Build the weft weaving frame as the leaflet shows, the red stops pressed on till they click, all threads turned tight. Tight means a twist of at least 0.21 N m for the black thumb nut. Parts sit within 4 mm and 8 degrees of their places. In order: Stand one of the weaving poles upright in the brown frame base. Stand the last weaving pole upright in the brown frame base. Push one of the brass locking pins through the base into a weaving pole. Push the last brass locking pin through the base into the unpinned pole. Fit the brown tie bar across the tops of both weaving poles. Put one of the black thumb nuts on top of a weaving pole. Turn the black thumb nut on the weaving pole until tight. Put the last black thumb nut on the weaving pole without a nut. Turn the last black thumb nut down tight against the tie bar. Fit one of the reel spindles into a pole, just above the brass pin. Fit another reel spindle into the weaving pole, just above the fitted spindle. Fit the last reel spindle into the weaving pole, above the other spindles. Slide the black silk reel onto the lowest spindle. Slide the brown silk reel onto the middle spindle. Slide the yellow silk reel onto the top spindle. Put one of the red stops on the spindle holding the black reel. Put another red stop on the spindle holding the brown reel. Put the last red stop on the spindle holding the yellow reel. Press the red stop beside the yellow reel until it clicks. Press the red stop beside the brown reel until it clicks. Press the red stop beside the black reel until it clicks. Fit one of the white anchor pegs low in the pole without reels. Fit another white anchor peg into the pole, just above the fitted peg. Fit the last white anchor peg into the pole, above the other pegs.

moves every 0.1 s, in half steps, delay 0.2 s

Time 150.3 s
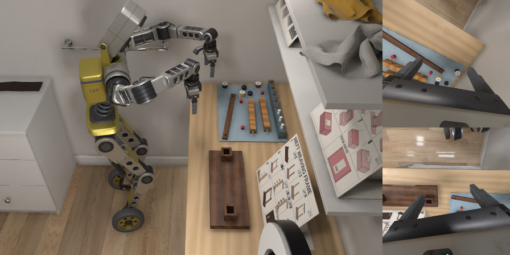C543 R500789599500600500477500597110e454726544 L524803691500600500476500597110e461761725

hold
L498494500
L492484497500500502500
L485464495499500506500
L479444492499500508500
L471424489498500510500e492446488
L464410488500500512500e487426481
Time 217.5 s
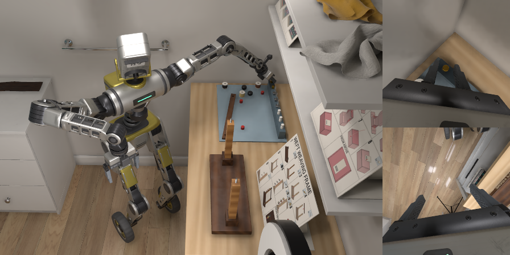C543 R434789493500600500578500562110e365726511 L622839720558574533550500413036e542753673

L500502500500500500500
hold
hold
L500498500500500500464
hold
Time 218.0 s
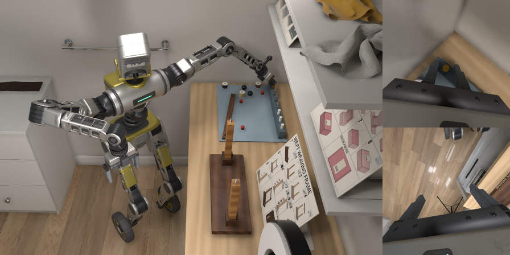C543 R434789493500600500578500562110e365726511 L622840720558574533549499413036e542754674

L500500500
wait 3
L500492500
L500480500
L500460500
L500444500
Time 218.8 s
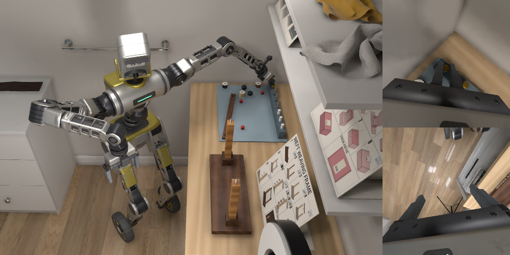C543 R434789493500600500578500562110e365726511 L622839720558574533549499413015e542752673

L500430500
L498426498
L492436490494498499500
L481454478488494498500
L468484460480488497500
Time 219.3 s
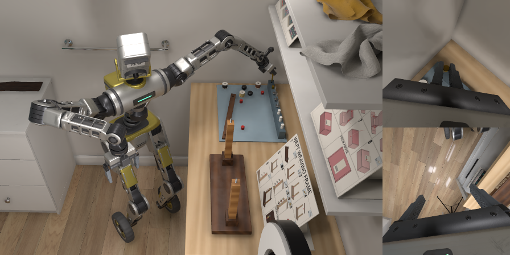C543 R434789493500600500578500562110e365726511 L622822720559574532549499413015e538739671

L455510443473482493500
L445532432465478492500
L438542424461478491500
L437546420461478491500
L437548420459476491500
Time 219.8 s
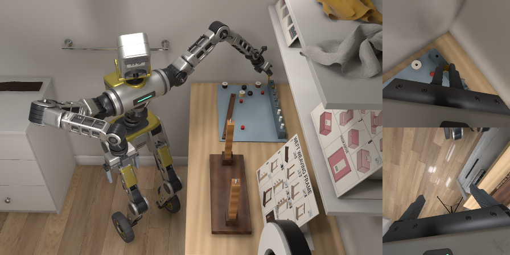C543 R434789493500600500578500562110e365726511 L612821708559577524560478423015e532730671

L436548422459476491500
L436546422461478491500e445542574
L437544420461476493500e445554572
L439540418463474493500e452564563
L444528415467472492500e470558543
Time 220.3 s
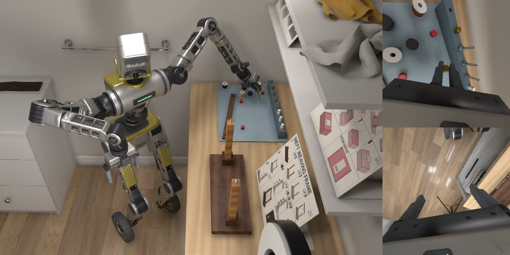C543 R434789493500600500578500562110e365726511 L594834686563577508570448452015e518734688

L446518413473466493500
L448508414479462494500
L450498414482458497500
L452494414484456499500
L452492414486454498500
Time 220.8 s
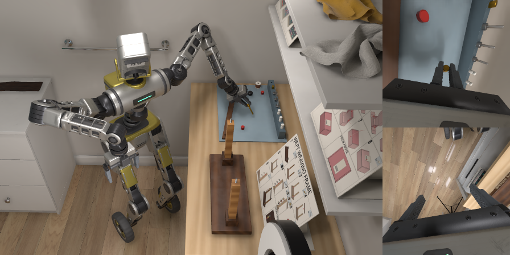C543 R434789493500600500578500562110e365726511 L577841659567574508574433496015e514751698

L452492414488454498500
L452492414488454498500
L450494414486454498500
L450492414486456498500
L447492409483460495500
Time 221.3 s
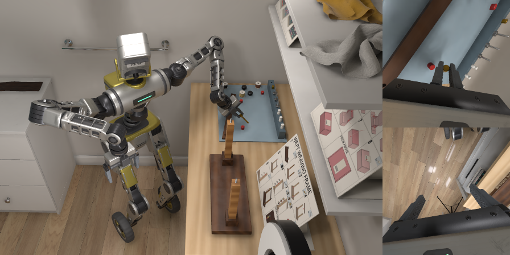C543 R434789493500600500578500562110e365726511 L564839635561575526566434536015e537768683

L443492407481462493500
L441492410477470490500e547538380
L440494412476478488500e538508373
L439492408474480483500e531478347
L432488401471478479500e515464322
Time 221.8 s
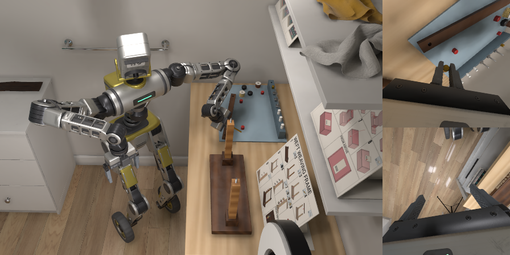C543 R434789493500600500578500562110e365726511 L549837610556577531544440567015e553778651

L427488394467478478500e488462313
L424488391467480478500e465462319
Re498500500 L425488394467480478500e440460331
L427490396467480478500e421452348
L441494408473484483500e415450380
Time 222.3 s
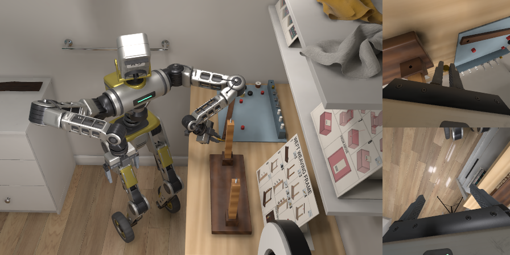C543 R434789493500600500578500562110e365726511 L530834582567571523518456588015e548768601

L460498428478488486500e425456416
L482502454483492491500e449468453
L498504477490496496500e473480479
L505504493e491490494
L502502498500500500500
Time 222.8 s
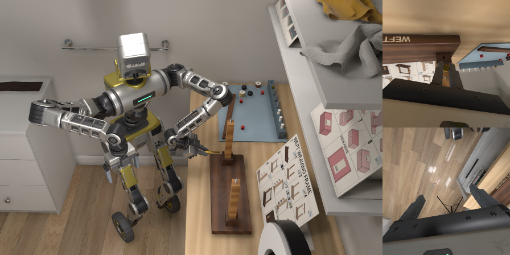C543 R434789493500600500578500562110e365726511 L519833563574565518501473596015e533759581

hold
L500500500
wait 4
L500504502
L501512504
L503524507
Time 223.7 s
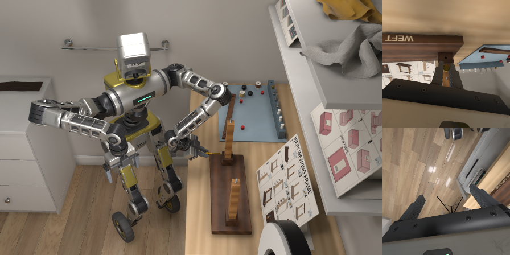C543 R434789493500600500578500562110e365726511 L520833562574565518500474597015e532758580

L505532509
L504538513
L506542513498500502500
L507536509
L507524507
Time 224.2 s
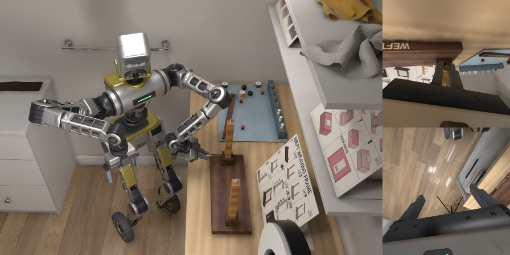C543 R434789493500600500578500562110e365726511 L521841564574565518500474597015e532764580

L505514505
hold
L502500500
L502500500
hold
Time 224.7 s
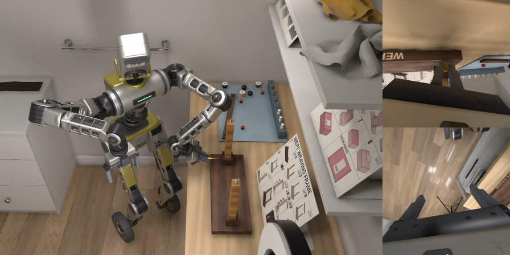C543 R434789493500600500578500562110e365726511 L522846566574565517500475597015e533766581

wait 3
L502500498
L506500499
L506500499
L506498501
L510498500
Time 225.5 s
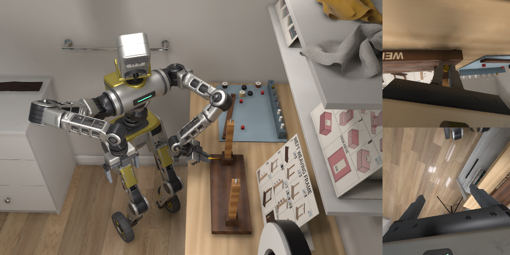C543 R434789493500600500578500562110e365726511 L523846566574565517500475597015e533766581

L514500500
L500500500500500498500
hold
hold
hold
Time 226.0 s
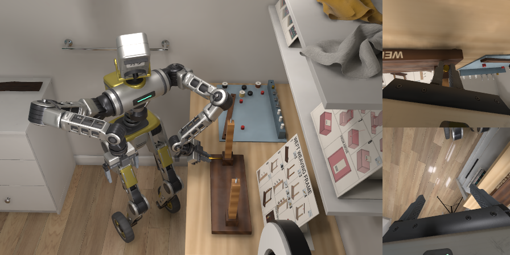C543 R434789493500600500578500562110e365726511 L523846566574565517500475597015e534766581

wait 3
L498498500
L496498501
L496498499
L496498499502500500500
hold
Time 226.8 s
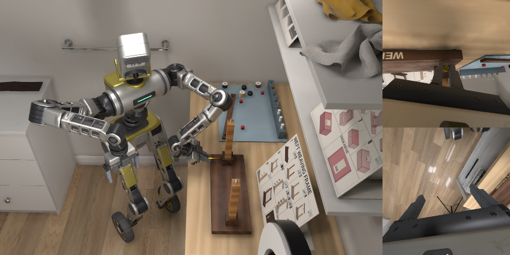C543 R434789493500600500578500562110e365726511 L523846566574565517500474597015e533766581

hold
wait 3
L504500499
L506500499
L506500499
L506500499
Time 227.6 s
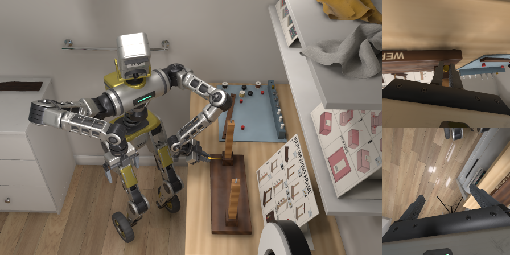C543 R434789493500600500578500562110e365726511 L523846565574565518500474596015e533766581

L508498499
L510498502
L512500500
L510500500
L510500500
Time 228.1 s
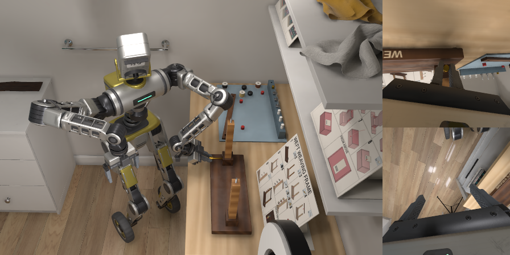C543 R434789493500600500578500562110e365726511 L525846565574565518500474596015e535765582

L510500500
L510500500
L510500500
L510500500
L510500500
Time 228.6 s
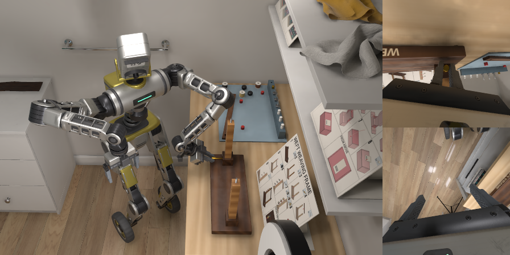C543 R434789493500600500578500562110e365726511 L527846565574565518500474596015e536765584

L510500500
L508500499
L510500500
L510498500
L510498500
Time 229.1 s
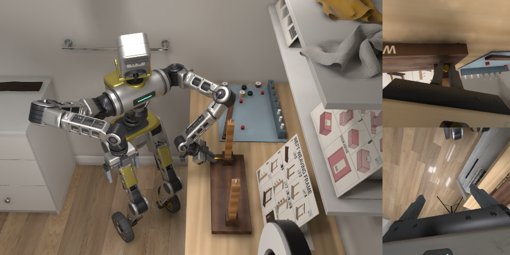C543 R434789493500600500578500562110e365726511 L530846565574565518500474596015e537764585

L510500500
L510500500
L510500500
L510500500
L510500500
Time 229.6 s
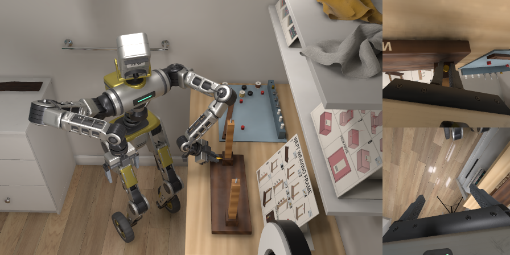C543 R434789493500600500578500562110e365726511 L533846565574565518500474596015e539764587

L510500500
L510500500
L508500499
hold
L500500500
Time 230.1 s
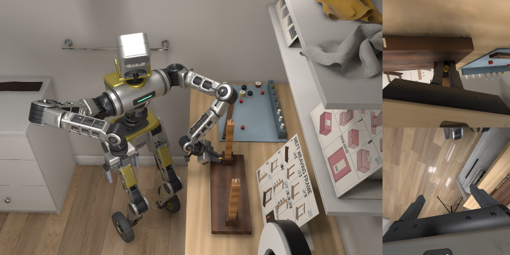C543 R434789493500600500578500562110e365726511 L536846565573566518501474596015e540763588

hold
hold
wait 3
L500500500500500500521
hold
hold
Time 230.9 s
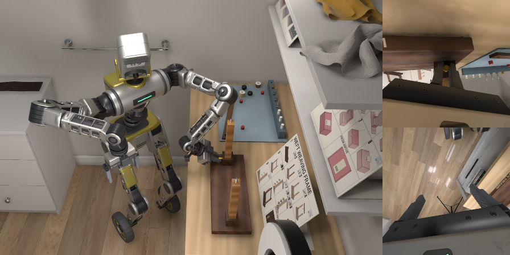C543 R434789493500600500578500562110e365726511 L536846565574565518500474596016e539763588

hold
hold
L494498499
L486496500
L470492499
L461488501502502500500
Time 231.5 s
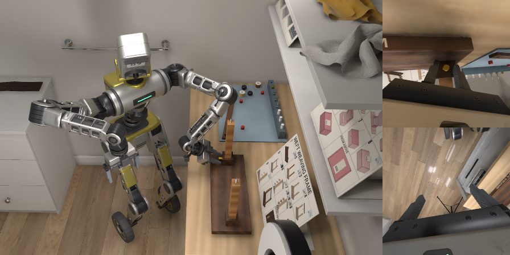C543 R434789493500600500578500562110e365726511 L534846565574565517500474596036e539763587

L468488511506506501500
L481488525514510500500
L511488544524516502500
L536490561532522504500
L552492572538526505500e529470544
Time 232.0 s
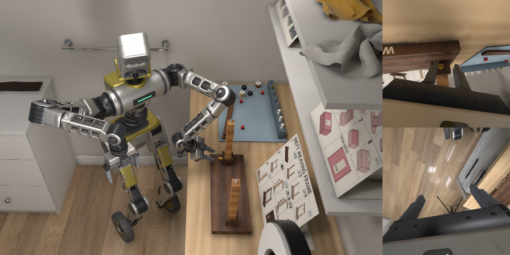C543 R434789493500600500578500562110e365726511 L529842571574564518509463593036e538762586

L562490578540528503500e526464547
L563490580542528503500
L563492580542528503500e540486574
L564492578542528503500e557518614
L564490578542528503500e557542648
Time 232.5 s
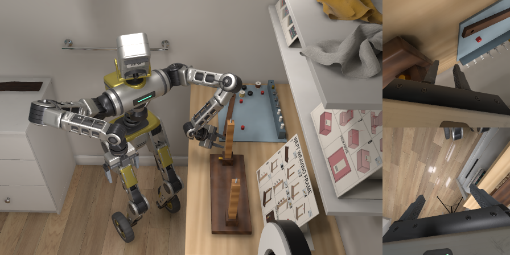C543 R434789493500600500578500562110e365726511 L545840592577560522533433567036e547755602

L563492580540530503500e541546670
L564490578538532503500e515544681
L562490576538532501500e490542685
L560490573537532498500e464542685
L559490571533532500500e431540683
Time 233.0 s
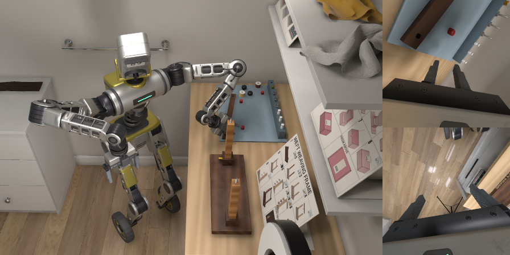C543 R434789493500600500578500562110e365726511 L562837614581555520549417526036e554766649

L557490569531532499500e410540669
L557490571533532498500e393526646
L562490578537534498500e395496614
L565488578537536498500e406468585
Re502498500 L565488578536538500500e416456561
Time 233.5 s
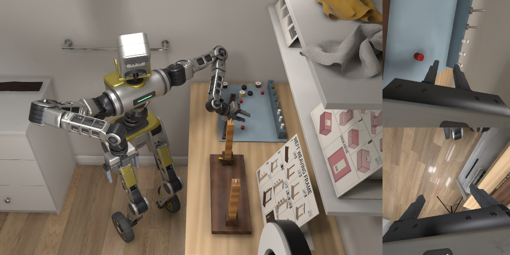C543 R434789493500600500578500562110e365726511 L576835632585550513552415488036e534774686

L565488578536538500500
L562488578536536500500
L558488577536536500500
L553490578536536500500
L549488578537534498500
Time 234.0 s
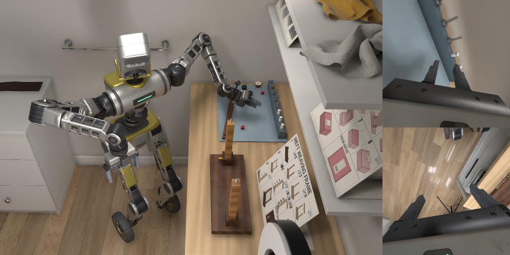C543 R434789493500600500578500562110e365726511 L594832656587548499538430439036e511761702

L543488577537534498500
L541488576537534498500
L541486578537534498500
L541488578536534500500
L541488578536534500500
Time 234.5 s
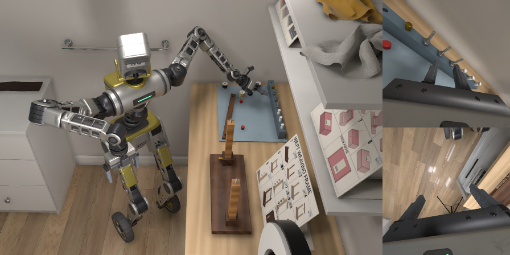C543 R434789493500600500578500562110e365726511 L607828678586550488512458410036e506756703

L539490578537532498500
L537492578537532498500e501560504
Re500498502 L535498569533530500500e517554495
L529508554524524500500
L520514538518516499500
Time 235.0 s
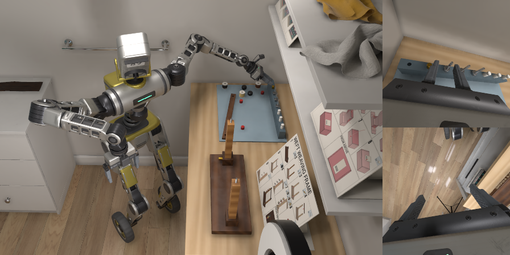C543 R434789493500600500578500562110e365726511 L617826700581556480482491402036e506770704

L510516522511508498500
L505512509504504499500
L502506502
hold
hold
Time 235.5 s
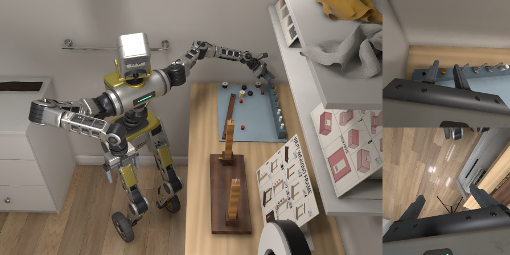C543 R434789493500600500578500562110e365726512 L620829705579557478473500404036e509777702

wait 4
L500506500
L502512500
L506522499
L509532497
L509536495
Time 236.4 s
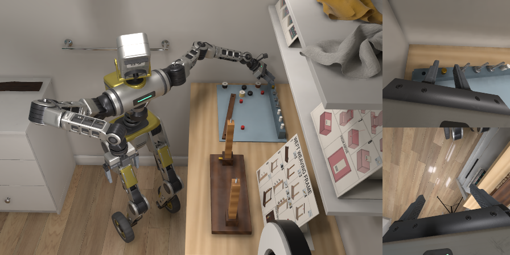C543 R434789493500600500578500562110e365726512 L620830705579557478473500404036e509777702

L507534497502500500500
L504524501
L504516501
hold
L500502498
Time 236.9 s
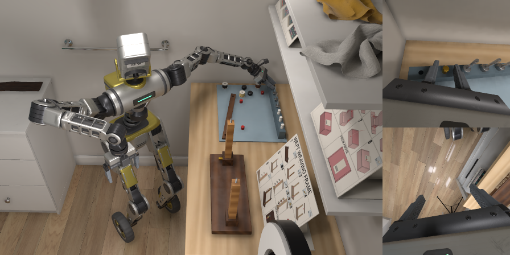C543 R434789493500600500578500562110e365726512 L622839705579557478473500404036e513783700

hold
hold
L500500500500500500464
hold
hold
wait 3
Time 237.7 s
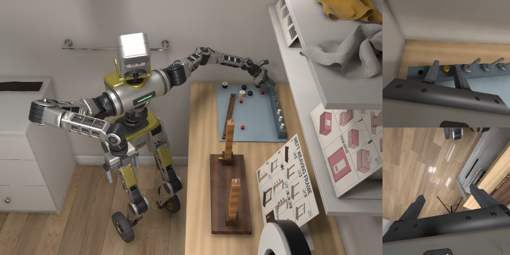C543 R434789493500600500578500562110e365726512 L622840705579557478473501404036e513784699

hold
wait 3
L500492500
L500480500
L500462500
L500446500
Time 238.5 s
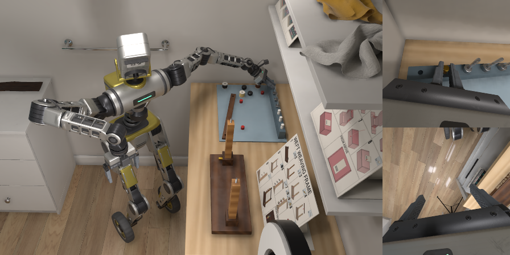C543 R434789493500600500578500562110e365726512 L622839705579557478473500404014e513782700

L500432500
L500426500
L500430500
L500440500
L500458500
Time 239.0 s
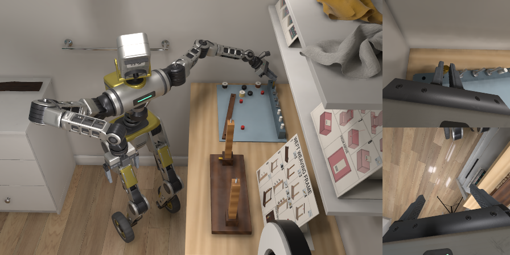C543 R434789493500600500578500562110e365726512 L622822705579558478473501404014e511770702

L500474500
L500488500
hold
hold
L498498486500504498500
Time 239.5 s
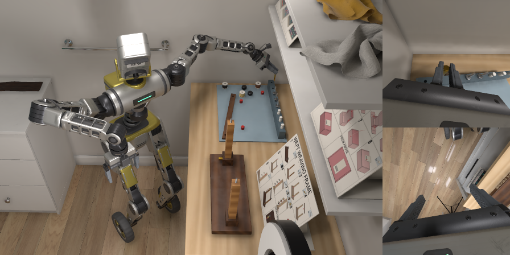C543 R434789493500600500578500562110e365726512 L622813705579557478473501404014e510766703

L498492467501510496500
L497484438501518494500
L493480410501528492500
L490474385504536489500
L488472372504540487500
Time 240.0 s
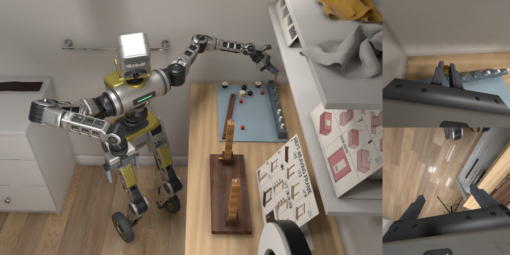C543 R434789493500600500578500562110e365726512 L622811694578555470463502407014e508767703

L487470366504540487500e509514497
L487470364502542486500
L485470365502542486500
L485470365504542487500
L485470365504542487500
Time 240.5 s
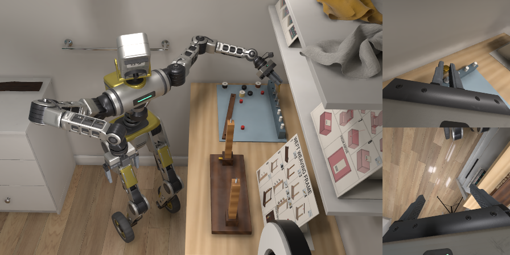C543 R434789493500600500578500562110e365726512 L619803658568547444432512427014e512770702

L485470365504542489500
L485470367504542489500
L482472369502542486500
L482474371503540484500
L478476372507538485500
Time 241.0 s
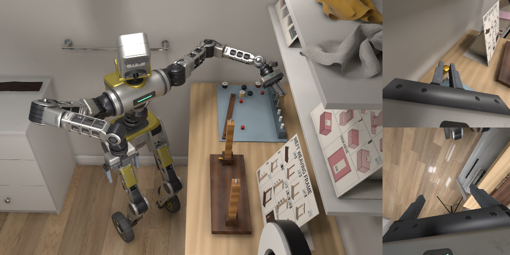C543 R434789493500600500578500562110e365726512 L615795621547543423412525460014e526770693

L467478374511534482500
L458486381516530478500
L447492385519524473500
L438496388522520469500
L434498389524520470500
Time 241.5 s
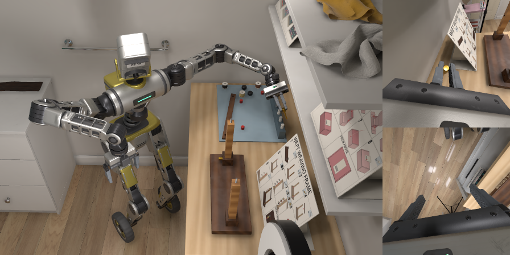C543 R434789493500600500578500562110e365726512 L607790586527546416410543495014e539769680

L434498391524518470500
Re500500500 L436500391524518468500e539488430
L436498391524518466500e539482415
L436496389524518466500e535478405
L434500391524518468500
